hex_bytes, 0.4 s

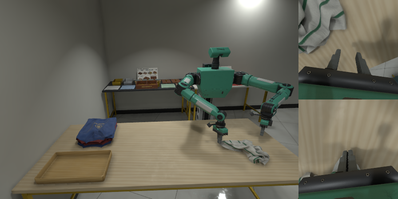R 516 747 1034, 0 99 -14, -30 14 94, 2. L 848 695 1059, 0 100 0, 64 0 77, 40. Base. Camera 797, -1 35 94, 100 3 0

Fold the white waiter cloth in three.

89892780F8017F5A34FF1800800800800800800A3F800800800
